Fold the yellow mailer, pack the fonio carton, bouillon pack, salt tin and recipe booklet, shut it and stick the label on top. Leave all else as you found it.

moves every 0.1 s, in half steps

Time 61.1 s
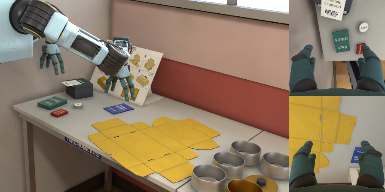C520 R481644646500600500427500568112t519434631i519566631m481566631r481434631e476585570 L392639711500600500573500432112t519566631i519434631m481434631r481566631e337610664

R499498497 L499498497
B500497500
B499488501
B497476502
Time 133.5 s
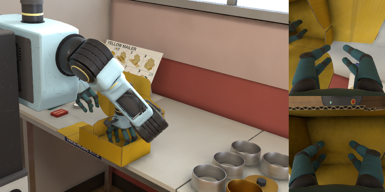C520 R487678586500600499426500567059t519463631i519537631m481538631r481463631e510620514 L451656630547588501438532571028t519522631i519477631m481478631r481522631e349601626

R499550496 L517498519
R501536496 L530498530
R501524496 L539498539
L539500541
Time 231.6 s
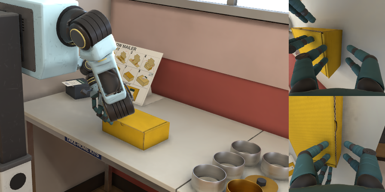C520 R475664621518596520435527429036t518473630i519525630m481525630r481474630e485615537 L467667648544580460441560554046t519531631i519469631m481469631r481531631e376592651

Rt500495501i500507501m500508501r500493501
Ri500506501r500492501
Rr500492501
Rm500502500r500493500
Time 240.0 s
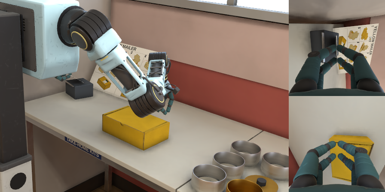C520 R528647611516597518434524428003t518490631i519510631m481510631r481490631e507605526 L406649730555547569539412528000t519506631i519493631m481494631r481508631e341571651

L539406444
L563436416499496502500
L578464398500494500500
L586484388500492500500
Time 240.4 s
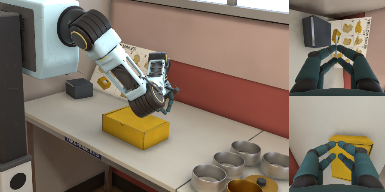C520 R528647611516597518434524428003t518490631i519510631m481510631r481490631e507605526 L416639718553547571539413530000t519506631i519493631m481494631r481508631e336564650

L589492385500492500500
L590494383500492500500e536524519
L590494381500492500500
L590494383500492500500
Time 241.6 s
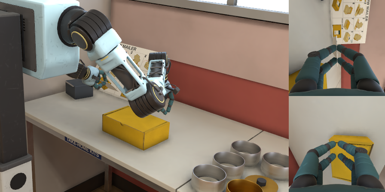C520 R528647611516597518434524428003t518490631i519510631m481510631r481490631e507605526 L460637663543546578533412534000t519506631i519493631m481495630r481508631e369587654

L591496386500492500500
L591500386500494500500
L592506388
L592514388
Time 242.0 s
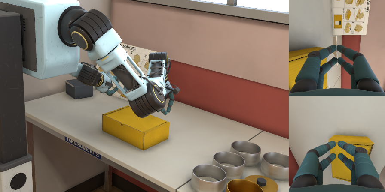C520 R528647611516597518434524428003t518490631i519510631m481510631r481490631e507605526 L475637645540546579532412535000t519506631i519493631m481495630r481508631e390597646

L593518391
L593520391
L595522391
L595522393
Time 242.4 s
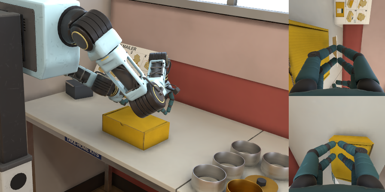C520 R528647611516597518434524429003t518490631i519510631m481510631r481490631e507605526 L491641628540545580532412534000t519506631i519493631m481495630r481508631e407602632

L591522398
L564514427
L533506459
hold
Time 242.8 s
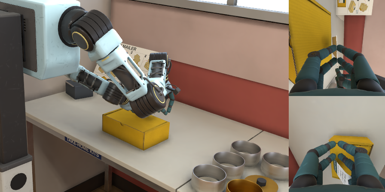C520 R528647611516597518434524429003t518490631i519510631m481510631r481490631e507605526 L501643617540545580532412534000t519506631i519493631m481495630r481508631e418602617

L499500497
hold
hold
L497516497
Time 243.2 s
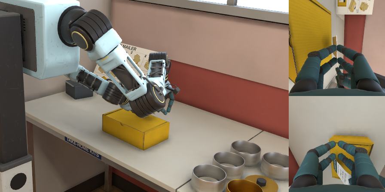C520 R528647611516597518434524429003t518490631i519510631m481510631r481490631e507605526 L501643616540546579532412535000t519506631i519493631m481495630r481508631e419602617

L496532494
L491544488497498501500
R494502504497500501500 L488546487497498503500
R477512524488500509500 L484546484491498507500
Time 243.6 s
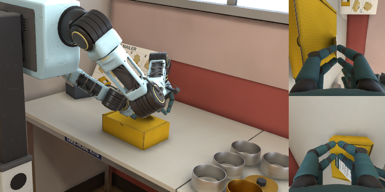C520 R528647611516597517434523428003t518490631i519510631m481510631r481490631e507605526 L500650615539547579533413536000t519506631i519493631m481495630r481508631e418603614

R456522546478500520500 L484544486488500511500
R437530565469500527500 L487544489481500517500
R430534573466500530500 L488544492478500520500
R428536568469500527500 L493532495482500515500
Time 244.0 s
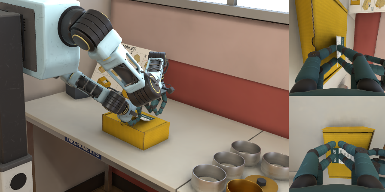C520 R519652621501600501432502426003t518490631i519510631m481510631r481490631e504602542 L498658613534558574540420544000t519506631i519493631m481495630r481508631e418604612

R433536559475500523500 L495516496488500509500
R442534543
R454534528
R469532515
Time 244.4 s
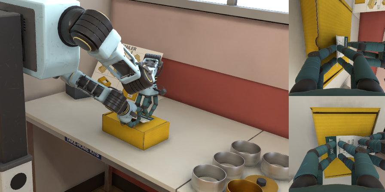C520 R510658628493599492433490427003t518490631i519510631m481510631r481490631e498597557 L498659613533561572542422547000t519506631i519493631m481495630r481508631e418604611

R483530507500500500500
R493528502
R496524501
R496518499t500499501
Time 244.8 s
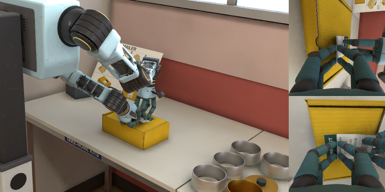C520 R509661629493599493433490427002t518492630i519510631m481510631r481492630e496597559 L498659612533561572542422547000t519506631i519493631m481494630r481508631e418604612

hold
hold
Rt500497502r500496502
Rt500496502
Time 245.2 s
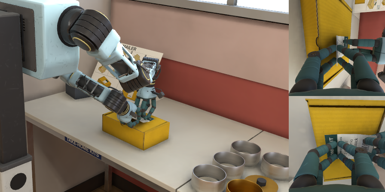C520 R509662629494600493433491427001t519493630i519510631m481510631r481493629e496597559 L498659612533561572542422547000t519506631i519493631m481494630r481508631e418604611

Rt500495503r500495503
Rr500494503
Rt500494503
Rr500493503 L497500503
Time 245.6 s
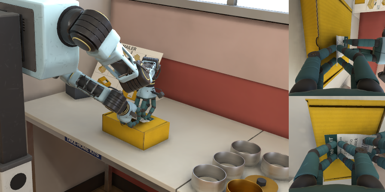C520 R509662629494600493433491427001t519493630i519510631m481510631r481493630e496597559 L498659612533561572542422546000t519506631i519493631m481494630r481508631e418604611

Rt500493503 Lm500503499r500495498
Rr500492503
Rt500492504r500492504 L499500504
Rr500491504
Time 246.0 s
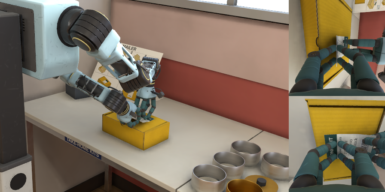C520 R509661629494600493433491427002t519492631i519510631m481510631r481492630e496597559 L498659612533561572542422546000t519506631i519493631m481494631r481508630e418604612

hold
R497518497t500492503
Rt500492503r500491503 Lt500498500i500503499m500502499r500498499
Lt501500500i500499500m500501500r500501500
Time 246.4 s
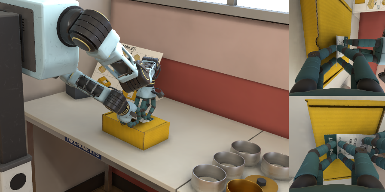C520 R509661629494600493433491427002t519492631i519510631m481510631r481492631e496597559 L498659613533561572542422546000t519506631i519493631m481494631r481508631e418604612

Rt500491503r500490503 L497500503t500502500i500498500m500498500r500502500
Lt500505500i500496500m500495500r500504500
Lt499509500i500492500m500491500r500508500
Rt500491503r500490504 Li500491500m500493500r500505500
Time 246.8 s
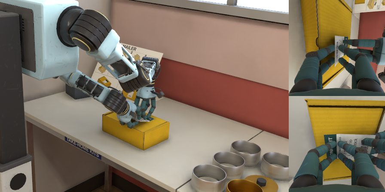C520 R508661629494600493433491427002t519491631i519510631m481510631r481491631e496597559 L498659613533561572542422546005t519511631i519490631m481490631r481512631e418604612

Rt500490503r500489504 Lt500504500i500492500
Li500494500
hold
Rt500490504 L494500498
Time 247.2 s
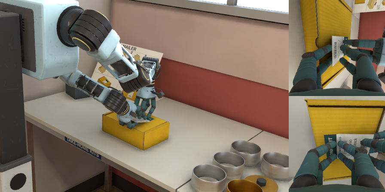C520 R508661629494600493433490427003t519491631i519510631m481510631r481491631e496597559 L498659613533561572542422546017t519515631i519482631m481485631r481515631e418604612

Rr500488504 L493498495
Rt500489504 L492498493i500499500
L490498492
Rr500487504 L489496490i500500501
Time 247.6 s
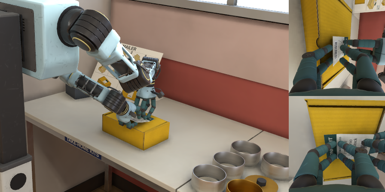C520 R509661629494600493433490427002t519491631i519510631m481510631r481491631e496597559 L497659612533561572542422546017t519515631i519482631m481485631r481515631e417604612

L486496487i500501500
Rt500489504 L486496487i500503500
Rt500489504r500488504 L483496483e496502505
L477494475
